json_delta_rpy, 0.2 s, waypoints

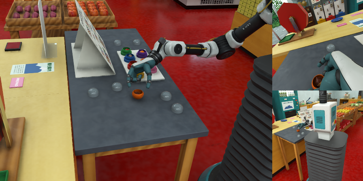R 561 -324 882, 38 72 -58, 88 -47 0, 41, tips 15 8 124, 15 85 125, 6 43 74, -10 40 66, -21 40 59. Base. Camera 1009 501 1463, -39 -74 -55, -90 44 5

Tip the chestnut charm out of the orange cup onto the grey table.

{"arm": {"position": {"x": 0.5, "y": 0.7, "z": -22.7}, "rotation": {"roll": 0.4, "pitch": -0.3, "yaw": 0.0}, "thumb": {"thumb_x": -0.2, "thumb_y": 0.0, "thumb_z": -0.2}, "index": {"index_x": -0.2, "index_y": -0.1, "index_z": -0.2}, "middle": {"middle_x": 0.0, "middle_y": 0.1, "middle_z": 0.3}, "ring": {"ring_x": -0.1, "ring_y": 0.3, "ring_z": 0.0}, "little": {"little_x": 0.2, "little_y": 0.0, "little_z": 0.0}}}
